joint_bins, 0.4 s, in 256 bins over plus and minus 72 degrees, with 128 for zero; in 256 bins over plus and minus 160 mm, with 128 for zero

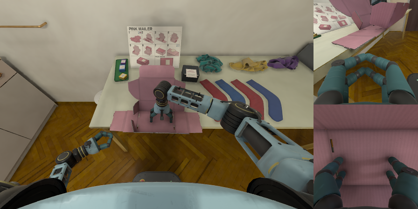R joints 58 15 -79 79 65 -89 -28, 444 -26 797, -11 0 -99, 2 100 0, 100, tips 19 -58 131, 19 58 131, -19 58 131, -19 -58 131. L joints -27 17 19 85 112 -68 -34, 354 269 747, 63 -75 -21, -78 -59 -20, 0, tips 19 5 126, 19 -5 126, -19 -6 126, -19 3 126. Torso joints 700. Base. Head 0 54. Camera 121 1 1390, 58 0 -81, 0 -100 0

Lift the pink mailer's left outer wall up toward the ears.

128 128 128 128 128 128 128 228 128 128 128 128 128 128 128 127 128 128 128 128 129 136 127 140 125 127 142 16 128 144 137 128 105 142 128 106 143 128 150 143 128 128 128 128 128 128
